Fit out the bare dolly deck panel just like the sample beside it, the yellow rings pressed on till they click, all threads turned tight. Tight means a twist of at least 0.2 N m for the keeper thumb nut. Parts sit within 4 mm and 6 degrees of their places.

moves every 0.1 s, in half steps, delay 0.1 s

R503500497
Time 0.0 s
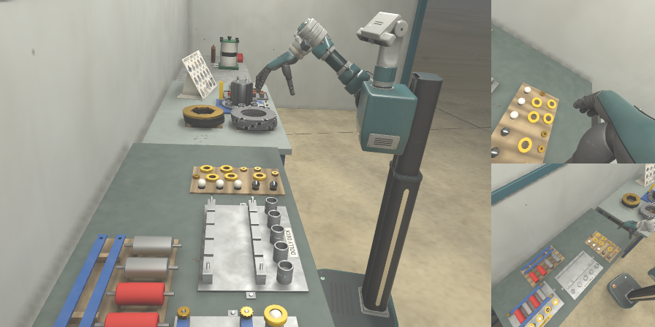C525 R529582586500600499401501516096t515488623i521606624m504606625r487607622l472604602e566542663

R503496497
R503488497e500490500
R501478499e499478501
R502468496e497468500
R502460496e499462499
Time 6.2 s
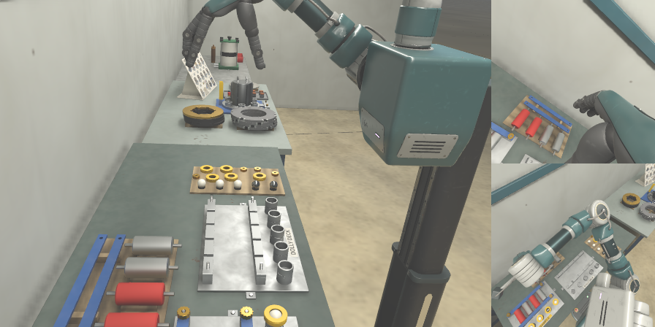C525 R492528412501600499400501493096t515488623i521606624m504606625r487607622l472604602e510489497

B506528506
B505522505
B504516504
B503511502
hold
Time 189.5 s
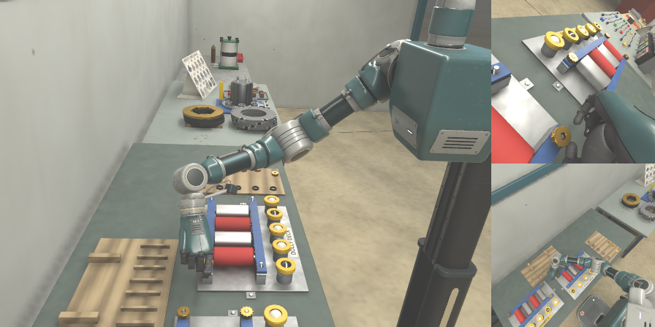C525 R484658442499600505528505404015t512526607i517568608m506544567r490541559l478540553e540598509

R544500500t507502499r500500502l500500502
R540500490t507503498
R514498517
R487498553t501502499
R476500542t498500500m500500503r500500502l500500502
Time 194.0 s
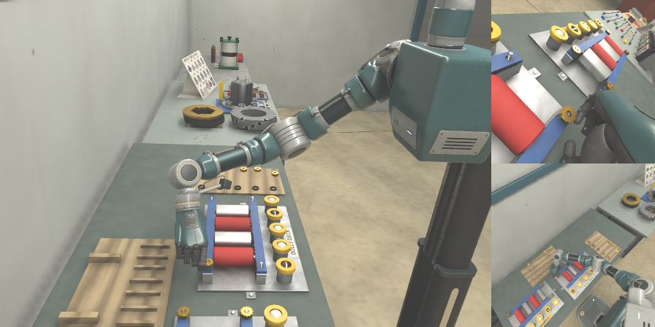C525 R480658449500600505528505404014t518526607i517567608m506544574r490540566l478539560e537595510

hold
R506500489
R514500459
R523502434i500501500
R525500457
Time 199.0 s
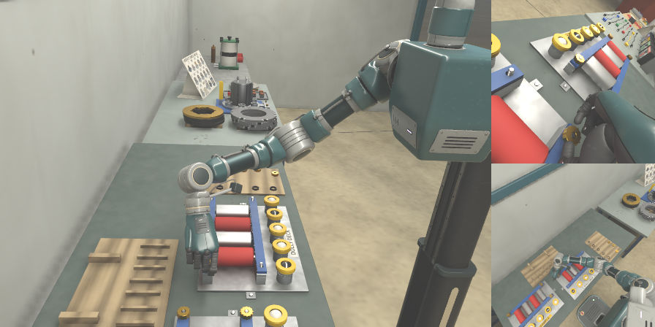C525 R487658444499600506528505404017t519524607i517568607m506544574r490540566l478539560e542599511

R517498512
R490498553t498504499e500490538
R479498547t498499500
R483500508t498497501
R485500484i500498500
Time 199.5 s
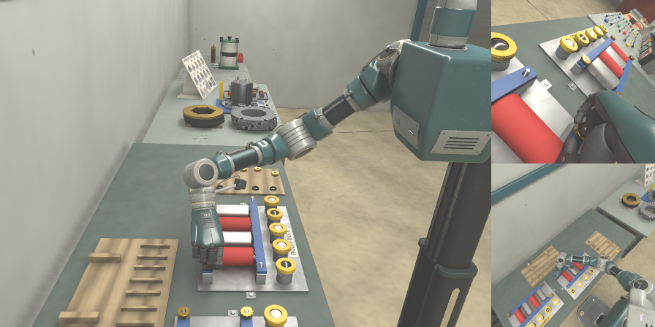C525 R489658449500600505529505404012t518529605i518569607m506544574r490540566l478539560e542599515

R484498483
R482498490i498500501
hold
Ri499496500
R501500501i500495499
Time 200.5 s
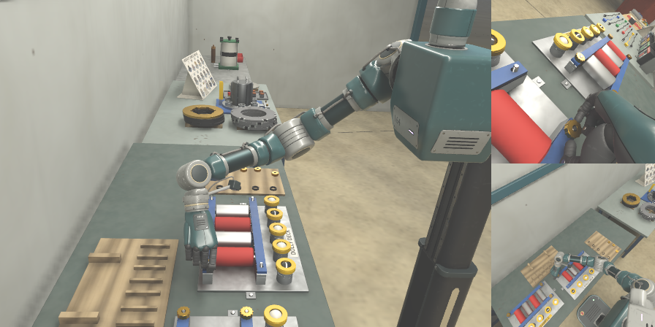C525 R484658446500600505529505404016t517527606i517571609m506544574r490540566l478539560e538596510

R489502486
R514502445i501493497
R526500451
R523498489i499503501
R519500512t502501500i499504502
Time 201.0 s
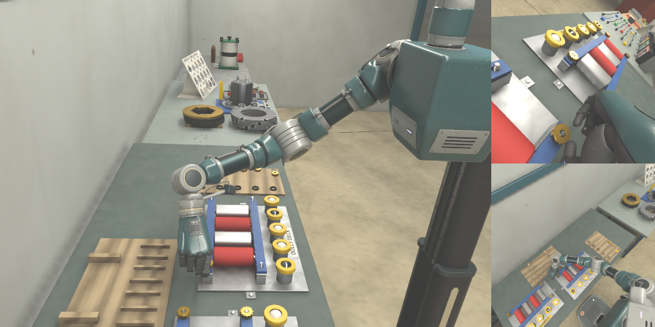C525 R483658441499600506528506404013t515526607i518563606m506544574r490540566l478539560e538596507

R518500513i499504501
R517500506t506500500
Rt507501499i500501500
R510500496t506501499
hold
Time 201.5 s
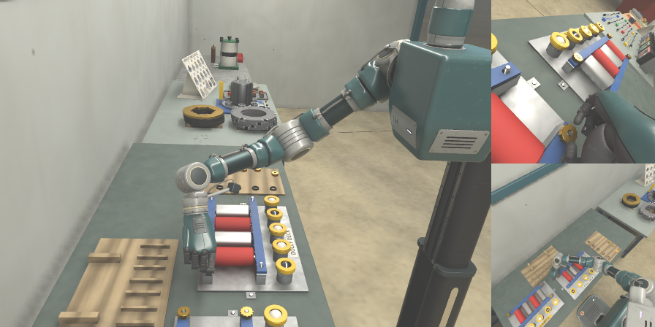C525 R485658443499600505528505404015t516525607i517567608m506544574r490540566l478539560e539597510

Rt504502498
hold
R511500495
R523500495
R530500491t502503499
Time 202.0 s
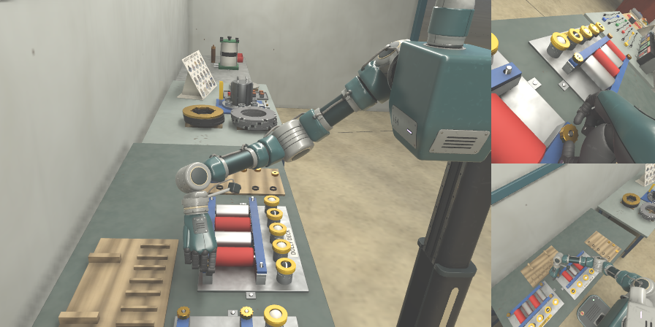C525 R485658444499600505528505404016t519525607i517567608m506544574r490540566l478539560e540598511

R537502484t501504498
R527502499
R499498542t499504499
R480498555t498500501
R481498521t498498501
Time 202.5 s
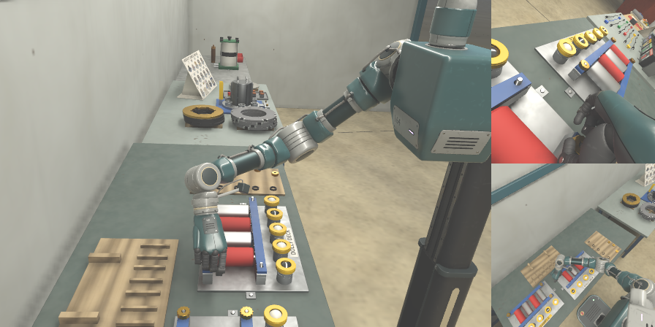C525 R489658449499600505528505404012t519529605i517568608m506544574r490540566l478539560e543599516

R486500488t498498501
R484498483
R482496484
R482496490i498502501
hold
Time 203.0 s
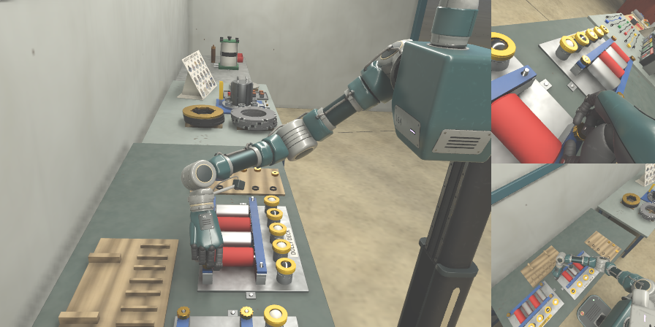C525 R489659448500600506529505405013t517527606i519565606m506544574r490540566l478539560e541598513

hold
R489496483t500498500i497505502
R494496476i496506502
R488496476i496507503
R489500488i499502500
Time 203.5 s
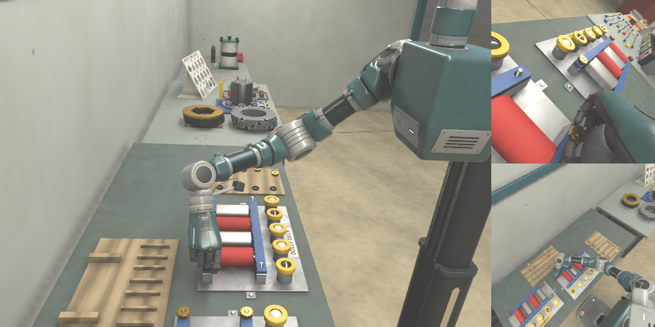C525 R486659445499600505529505404017t517525606i517571609m506544574r490540566l478539560e540598511

Ri500499499
R503496500t499500500i500498499
Ri500498499
hold
hold
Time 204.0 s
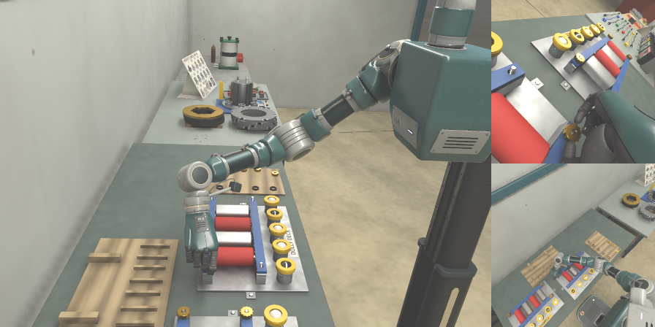C525 R486658445499600505528505404017t517525606i517569608m506544574r490540566l478539560e540598511

hold
R503500497
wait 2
Rt501505500i501495500
R504500499t501510500
Ri501495500
R503500497500502500500t500497499i500498500
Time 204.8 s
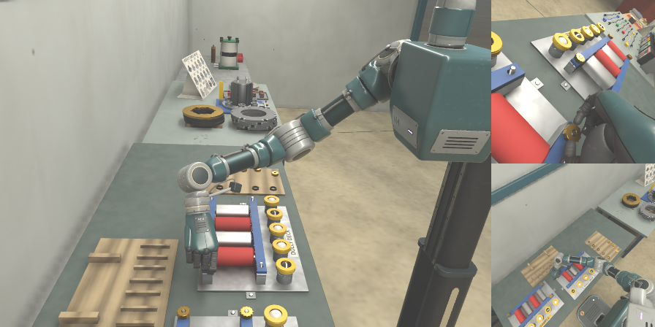C525 R486658445499600505528505404011t517529607i518566608m506544574r490540566l478539560e540598511

R504500496500512500500t501508495i501489495m500500499r500500498l501500499
R504500496500524500500t503520489i504479487m500500497r500500497l501500497
R501500499500528500500t505530483i506475481
R501498499500530500500m500500497r500500497l501500497
R503498497501530501500t505531481i506472480m500500497r500500497l501500497
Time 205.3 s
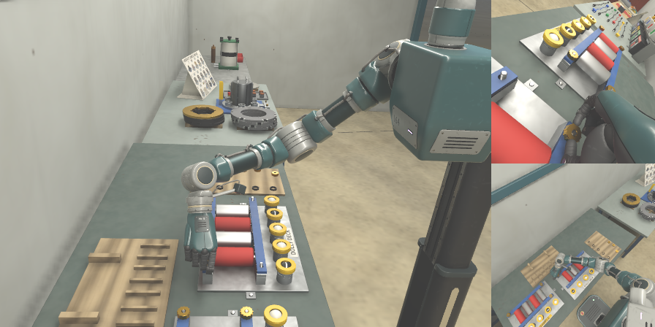C525 R486658445501600506509505401011t515528606i518564608m506544571r490540563l479539557e544601514

R503500497500530503500m500500497r500500497
R502500496499530501500t508530481m500500497r500500497l500500498
R500500497500530500500m500500497r500500497l500500498e512508513
R500500497500532500500
R500500497500530500500m500500497r500501498l500501498
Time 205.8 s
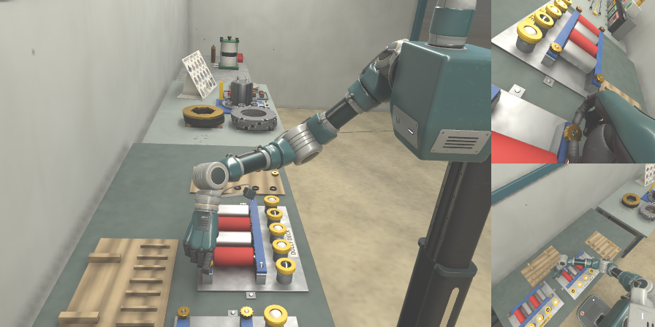C525 R486658445501600506485506401010t513529607i519565608m506544566r490540559l479539553e548604518

R500500497500522500500
R500500497500516500500
R499500496501514501500t511530480m500501498r499501499l500501499
R499500496501512501500
R500500497500512500500
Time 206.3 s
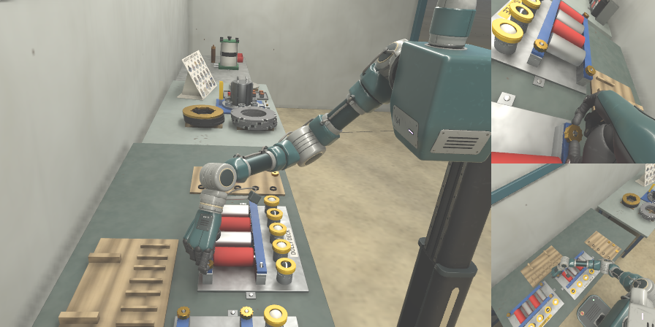C525 R486658445502600506469506405010t511530607i519564608m506545563r490541557l479541551e550605519

R499500499500512500500t512530480r500501499l500501500
R499500499499512501500
R501500499500498500500
hold
hold
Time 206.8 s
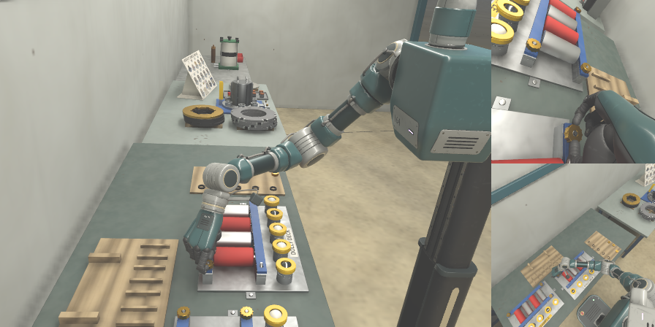C525 R486658445503600505466506406010t511530607i519565608m506545562r490542556l478542551e551605519

R503500497t513530479r500501499
hold
Rt510524486i503477486
R503498497t504509496i501491496r500499500
Rt500499500i500501500
R503496497
R503492497t499498500i499503500
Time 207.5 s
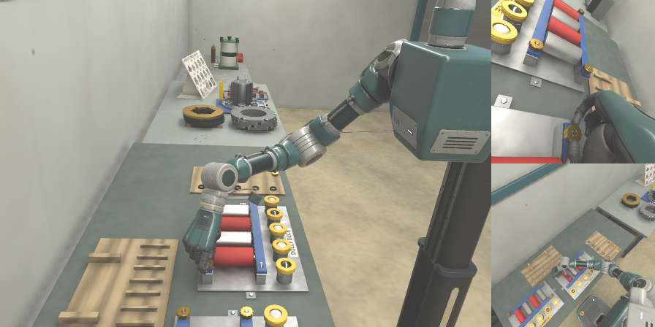C525 R486658445503600505466506406012t511529607i519565609m506545562r490542556l478542551e551605519

R503478497t500497500i500503500
R504460504t500493501i499506500m500499502r500500502l500499501
R512446533500506500500t503494499i499505499m500499506r500499504l500500503
R523442563500512500500t504496499i498503499r500498507l500499504
R534456589500524500500t504499499m500500506l501497504
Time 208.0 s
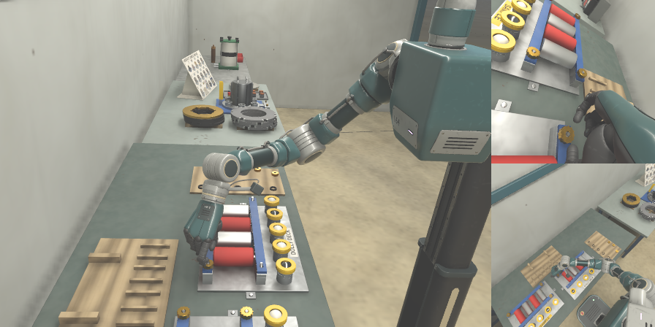C525 R488649449502600505463506407021t513522607i518571608m506544566r490541559l478541553e553604527

R538472599500536500500m500500506r500500504l501498504
R539486600500544500500t502500500m500500505r500500502l501499504
R539494600500550500500r500500502
R538498602500552500500m500500502r500500502
R539500603500552500500
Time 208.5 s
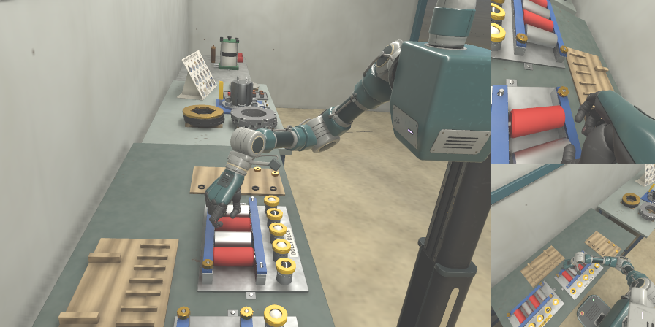C525 R498643476503600504432505427021t516521607i517572608m506544573r490540565l479539559e573603549

R539500603500552500500
R539500603501552501500
R538500602501552501500
R538500602500552500500e584474537
R538500602500552500500
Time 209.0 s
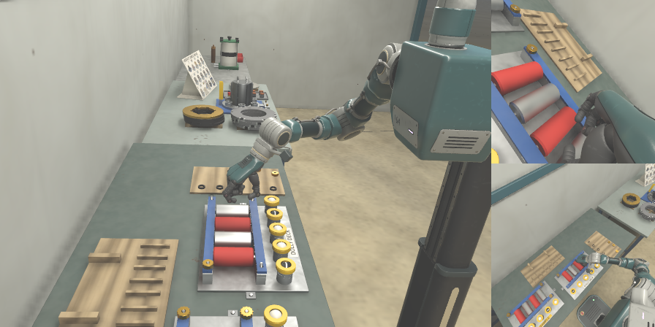C525 R508642504503600502406503467021t517521607i517572608m506544574r490540566l479539559e596597562

R541500602501554501500
R539500603503554500500
R539500603503552500500
R539500603503552500500
R539500603500554500500
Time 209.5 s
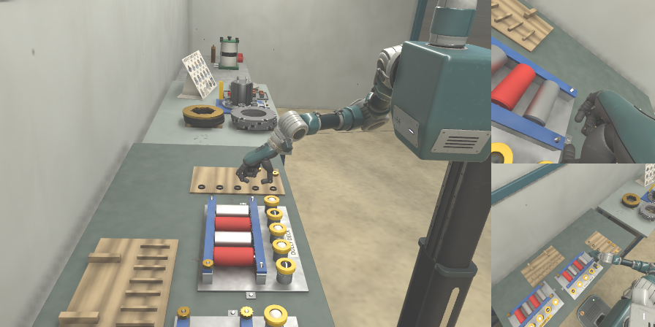C525 R518642531502600501401502515021t517521607i517572608m506544574r490540566l479539559e616590566

R539502603500554500500
R539502603503552500500
R539502603503552500500
R539502603501554499500
R539504603501554499500e525510480
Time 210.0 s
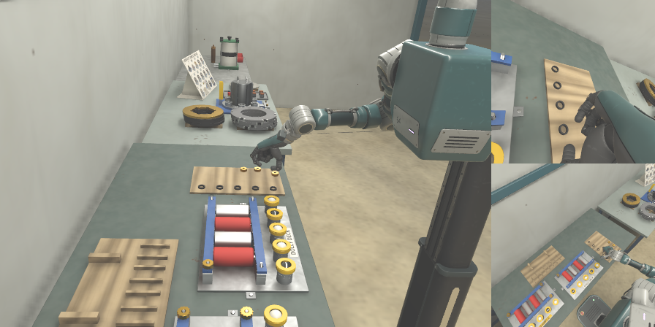C525 R527641559501600501419500559021t517521607i517572608m506544574r490540566l479539559e629591561

R539508603501554499500e516512482
R538518602501552499500e509516483
R537526597503548500500e501518483
R533546587503538500500e498518483
R526562572500526500500e493518484
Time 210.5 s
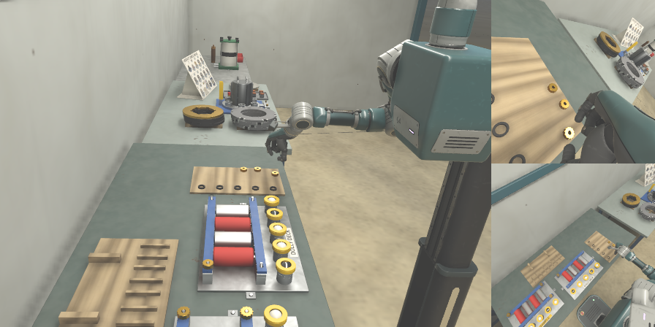C525 R537645587501600501455499589021t517521607i517572608m506544574r490540566l479539559e632594557

R516562543500514500500e492518488
R507550516
R503528500
hold
hold
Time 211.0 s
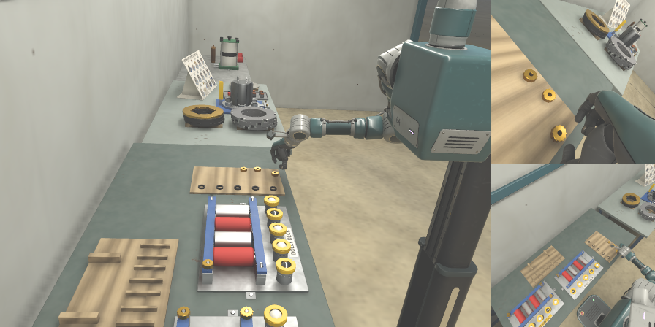C525 R540658595501600501463499593021t517521607i517572608m506544574r490540566l479539559e631597555

hold
hold
hold
R500498500
hold
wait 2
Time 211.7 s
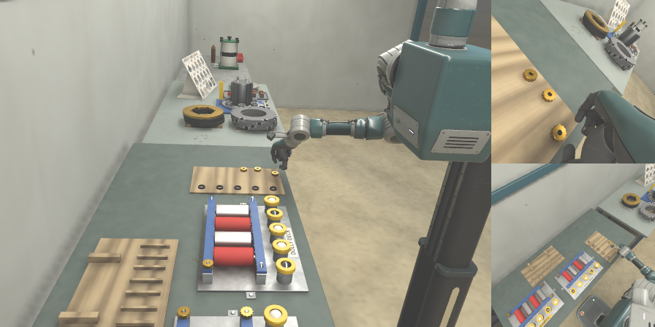C525 R540657595501600501463499593021t517521607i517572608m506544574r490540566l479539559e631597555

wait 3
R494512500
R489526502
R490536501501500499500
R493538498t500503500i500497500
R497530497t501505500i501495500
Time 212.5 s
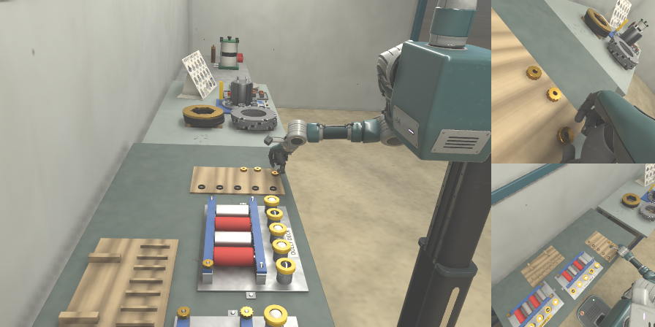C525 R538665596502600502463499593019t517523607i517570608m506544574r490540566l479539559e627600553

R499520499
Rt500503500i500495500
R501502499t500502500i500496500
Rt500502500
Rt500499499
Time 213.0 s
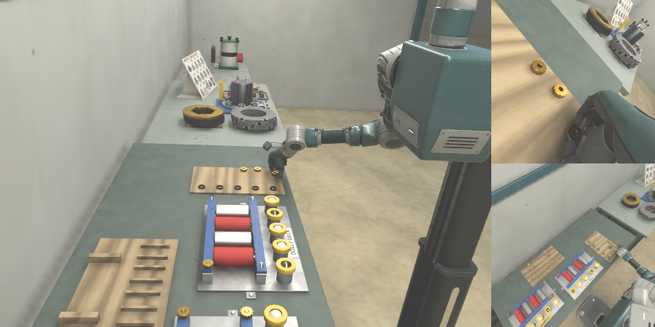C525 R538667596502600502463499593012t517527607i517565608m506544574r490540566l479539559e626601552

Rt500503498i501496498m500500498r500500499l500500499
Rt500507497i501492496m500500497r500500497l500500497
R500496497t501508497m500500497l501500497
R500478497t501509497i502490496m500500497r500500497
R500454494m500500497r500500497l501501498e508480517
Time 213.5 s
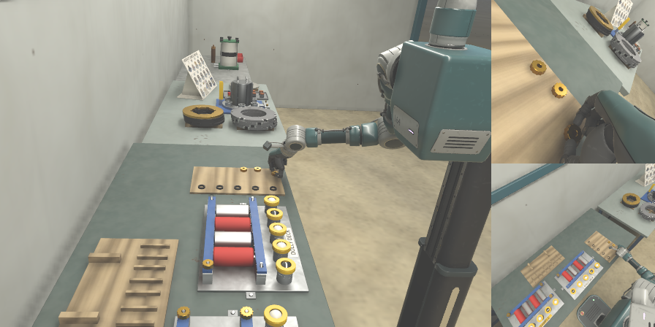C525 R538664596501600502463499593011t518528606i518564608m506544570r490540562l479539556e627601553

R499428484500494500500m500500497l500500498
R497410467500486500500m500500497r500500497l500500498
R493416443500474500500m500500497l500500498
R490430422499464499500m500500497r500501497l500501498
R487452405499454499500e522466520
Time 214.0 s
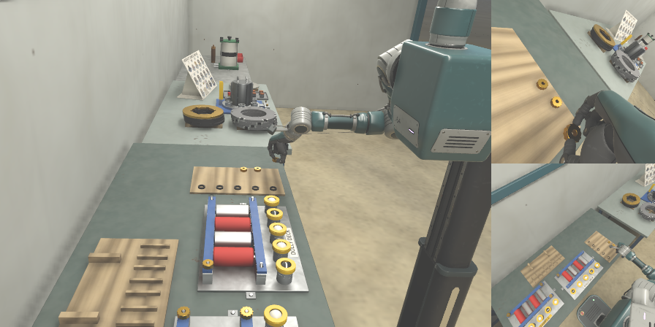C525 R536644582502600502443499583011t518528607i518564608m506544566r490541558l479540553e633593558

R486470398500450500500m500500497l500501498e518466519
R485486393500448500500m500501498r499501498e511472517
R485492391497448500500t500507497i501491496m500501498l500501499e501478516
R485498391497448500500r499501499e492482518
R485500391500448500500r500502499e484484521
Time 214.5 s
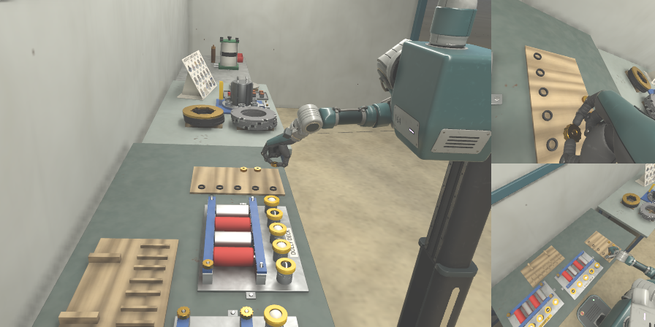C525 R533642557501600502414500551011t518528607i518564608m506545563r490542556l478541551e634586562

R485500391500448500500l500501500e474486525
R485500391497448500500e464488526
R485500391497448500500e457492524
R485500391500448500500e447496522
R485500391500448500500t500506497
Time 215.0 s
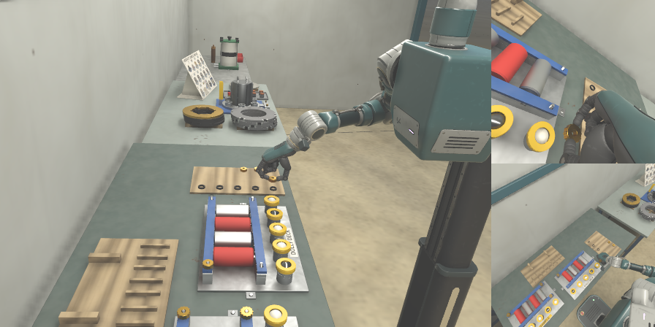C525 R529642528501600502400501505011t518528607i518564608m506545563r490543556l478542551e624585568

R484500392497448500500
R484500392497450500500
R485500391499450501500
R484500389500448500500
R484500389499448499500
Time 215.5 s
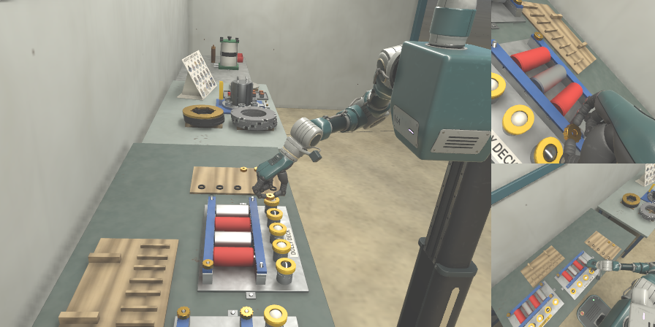C525 R525643497501600503411502455011t518528607i518564608m506545563r490543556l478542551e605592566

R485500391497448500500
R485500391497448500500
R485500391500448500500
R484500389500448500500
R485504391497450500500
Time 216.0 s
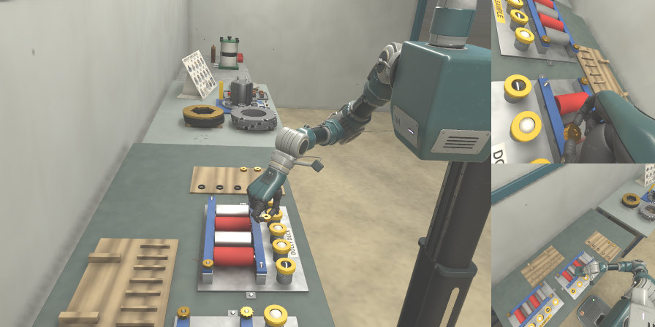C525 R521643471501600503438503422011t518528607i518564608m506545563r490543556l478542551e583603554

R486512392497454500500
R489524398500464500500
R490534408500474500500
R495542439
R500540470499496501500
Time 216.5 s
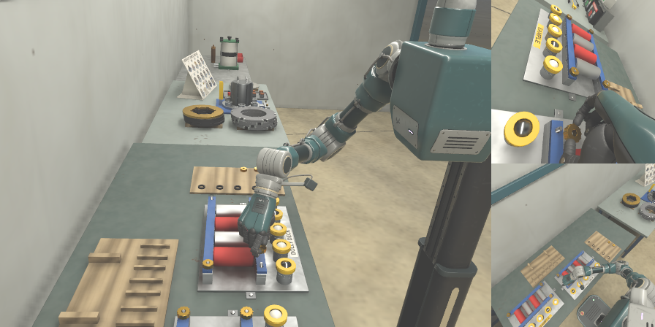C525 R517652447501600502463503407011t518528607i518564608m506545563r490543556l478542551e569609536

R503524492
R501508499
hold
hold
R506498497
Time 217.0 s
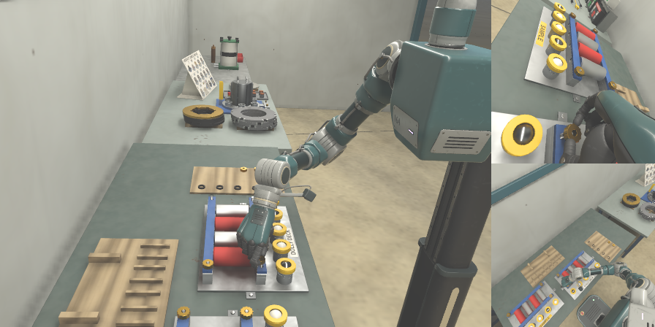C525 R517654446500600502463502407011t518528607i518564608m506545563r490543556l478542551e570610535

R511500498499500501500
R510504499
R506508500
R501512499
R501512499
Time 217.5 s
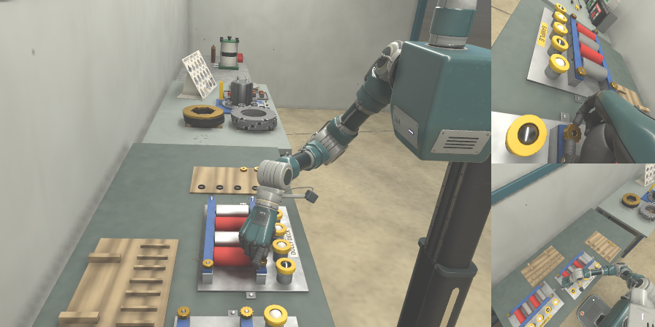C525 R519656446500600501463501407011t518528607i518564608m506545563r490543556l478542551e571610536

hold
hold
hold
R500500497506500497500t500503498i501496498
R500500500510500496500t499500500i500499500
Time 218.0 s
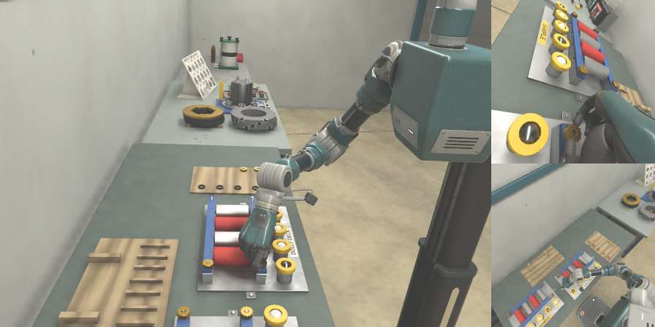C525 R519657446501600502463502407011t518528607i518564608m506545563r490543556l478542551e571611535

R500500508t500499500i500501500
R499500520t500498500i500502500
R493500531t500497500i500502500
R486500529t500499500
R478504491i500495499
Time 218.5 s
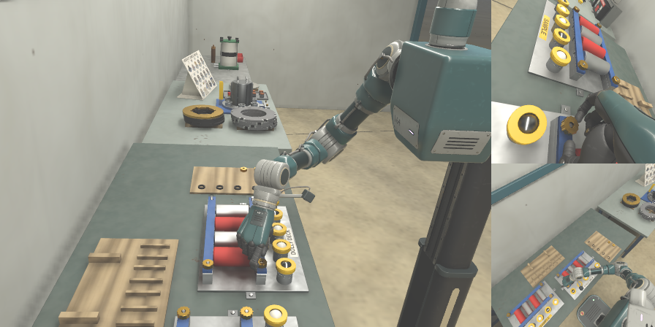C525 R517657451502600505464505407018t518525607i517571609m506545563r490543556l478542551e570609537

R476504448i501494498
R496500452i500499499m500499503r500499502l500499501
R520500484t499500500m500499507r500496504l501498505
R535500497r500498506
R540500490t504502499i500501500
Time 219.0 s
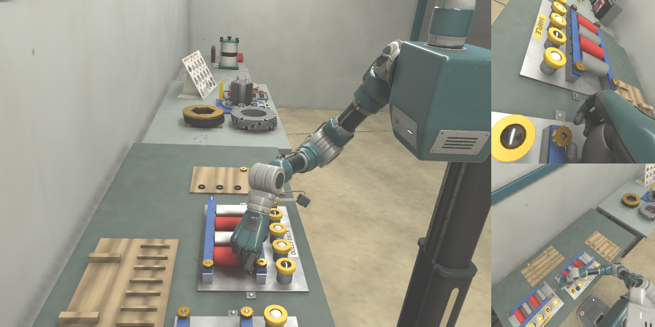C525 R516657445501600505463506407015t512525607i517567608m507544569r490540560l478540555e568611532

R539500474t507502499r500500501
R532502470t508503498r500500501
R528498504t506505497
R524498546e532490549
R507498545t499500500m500500502r500500501l500499501
